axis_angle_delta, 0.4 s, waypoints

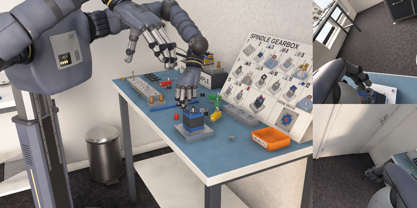R 559 -182 384, 0 0 -100, 100 0 0, 96, tips 15 -12 123, 21 106 124, 4 106 125, -13 107 122, -28 104 102. L 468 192 114, 0 1 -100, -3 100 1, 16, tips 15 -31 124, 24 -62 125, 6 -62 125, -10 -40 66, -22 -39 60. Base. Camera 939 -806 575, -47 80 -38, 87 49 -5

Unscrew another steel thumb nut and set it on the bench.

right position: 0.0 -0.1 0.0
left position: 0.1 -0.2 0.0; rotation: 0.00 0.00 -1.00 49.4; gripper: 1.7; thumb: 0.0 0.0 0.0; index: 0.0 0.1 0.0; middle: 0.0 0.1 0.0; ring: 0.0 0.0 0.0; little: 0.0 0.0 0.0
base: 0.0 0.0 0.0
